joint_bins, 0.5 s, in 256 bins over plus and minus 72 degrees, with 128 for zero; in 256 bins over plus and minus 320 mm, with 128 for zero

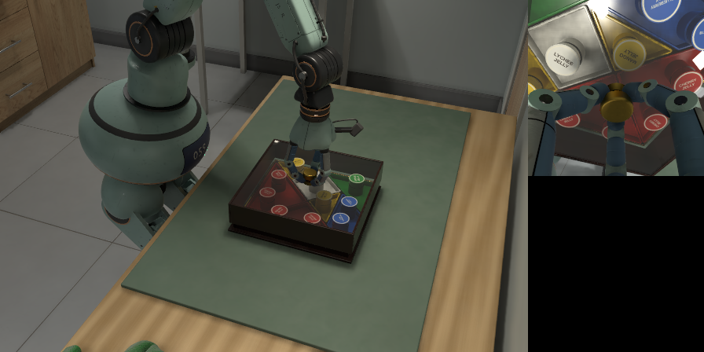R joints 19 20 115 2 35 74, 390 -146 98, 0 -3 -100, -8 -100 3, 16, tips 0 -16 144, 13 8 145, -14 8 145. Torso joints 239. Base. Camera 675 -1141 857, -29 75 -59, 93 37 0

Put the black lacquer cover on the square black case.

128 130 128 128 125 128 2 128 128 128 128 128 128 128 128 128 128 128 128 128
